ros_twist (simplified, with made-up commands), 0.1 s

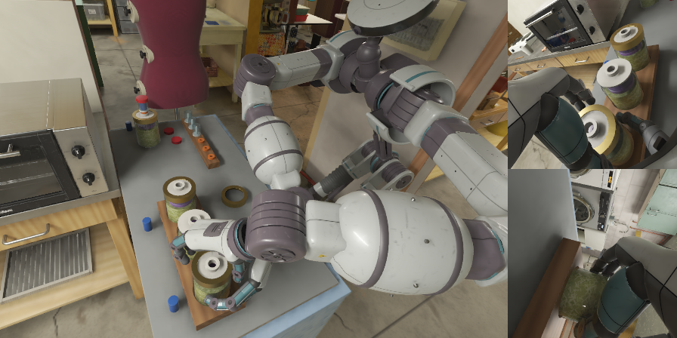R 725 477 84, 91 -13 -39, 15 99 0, 79, tips 22 8 154, 34 108 154, 9 108 155. L 731 476 147, -1 0 -100, -80 60 1, 98, tips 22 1 154, 34 -117 155, 9 -117 155. Camera 783 772 673, -27 -71 -64, -96 27 11

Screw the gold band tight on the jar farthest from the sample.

right_twist: {linear: {x: 0.000, y: 0.000, z: 0.000}, angular: {x: 0.00, y: 0.00, z: 0.00}}
right_gripper: {position: 0.065}
right_thumb: {thumb_x: 0.000, thumb_y: 0.000, thumb_z: 0.000}
right_index: {index_x: 0.000, index_y: 0.000, index_z: 0.000}
right_middle: {middle_x: 0.000, middle_y: 0.000, middle_z: 0.000}
left_twist: {linear: {x: 0.003, y: 0.009, z: -0.001}, angular: {x: 0.02, y: 0.00, z: 1.33}}
left_gripper: {position: 0.098}
left_thumb: {thumb_x: 0.000, thumb_y: 0.000, thumb_z: 0.000}
left_index: {index_x: 0.000, index_y: 0.000, index_z: 0.000}
left_middle: {middle_x: 0.000, middle_y: 0.000, middle_z: 0.000}
